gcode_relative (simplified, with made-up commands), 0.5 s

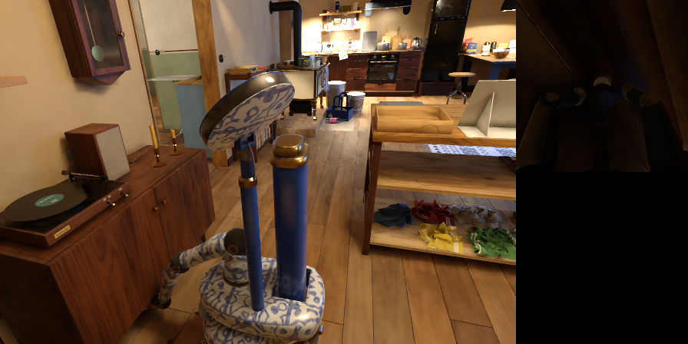R 749 -8 40, 96 -2 -29, 12 -87 47, 33, tips 0 -24 146, 20 12 145, -23 12 147. Base. Camera -333 922 1332, 27 -87 -42, -96 -27 -6

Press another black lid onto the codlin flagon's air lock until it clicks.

G91 G1 X4.1 Y-0.5 Z-1.5 A0.0 B0.0 C0.0 S17.8
